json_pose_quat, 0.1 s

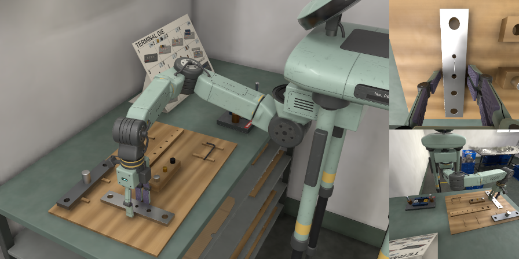R 516 407 879, 0 0 -100, 8 -100 0, 56. Base. Camera -77 1091 1707, 43 -72 -54, -86 -51 1
{"arm": {"position": [0.516, 0.407, 0.879], "rotation": [0.001, -0.999, -0.039, 0.000], "gripper": 0.056}, "base": [0.000, 0.000, 0.000]}

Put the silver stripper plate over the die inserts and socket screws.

{"arm": {"position": [0.516, 0.407, 0.880], "gripper": 0.032}}
